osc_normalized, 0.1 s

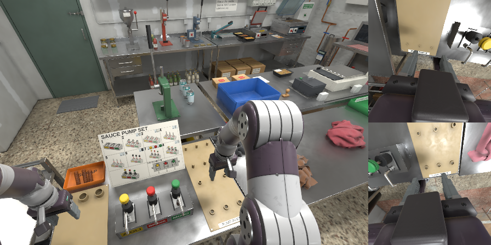R 373 -280 1065, 0 1 -100, 2 -100 -1, 58. L 364 297 1070, 0 -2 -100, 1 -100 2, 58. Base. Camera 23 -24 1696, 73 -21 -65, -28 -96 0

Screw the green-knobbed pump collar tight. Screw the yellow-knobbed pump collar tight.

[-0.002, -0.009, -0.002, 0.000, 0.000, 0.000, -0.24, -0.003, 0.008, 0.002, 0.000, 0.000, 0.000, -0.24, 0.000, 0.000, 0.000]
